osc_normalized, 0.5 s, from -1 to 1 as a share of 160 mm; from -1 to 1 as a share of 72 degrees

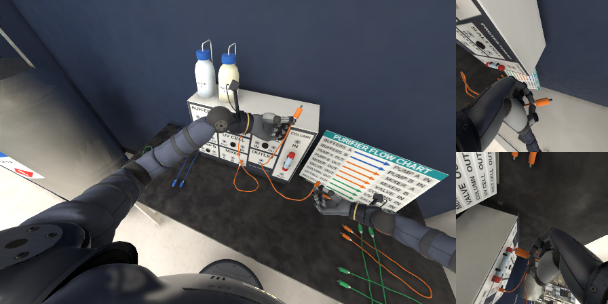R 500 -246 199, 55 82 13, -3 18 -98, 0, tips 17 37 107, 20 52 108, 7 45 65, -10 42 58, -22 41 52. L 514 -89 494, -8 -96 26, -65 25 72, 0, tips 17 -36 107, 20 -52 108, 6 -45 64, -10 -43 56, -22 -41 51. Base. Head 14 49. Camera 126 19 766, 64 16 -75, 24 -97 0

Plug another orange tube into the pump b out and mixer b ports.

[0.152, 0.840, -0.202, 0.000, 0.000, 0.000, 1.00, 0.001, 0.028, -0.018, 0.004, -0.013, -0.010, 0.000, 0.000, -0.014, 0.000, 0.007, -0.005, 0.004, 0.000, -0.007, 0.144, 0.703, -0.522, 0.149, 0.172, 0.093, 1.00, -0.002, 0.006, 0.000, -0.002, -0.002, -0.001, 0.000, 0.000, 0.000, 0.000, 0.000, 0.000, 0.000, 0.000, 0.000, 0.000, 0.000, 0.000, 0.000, 0.000]
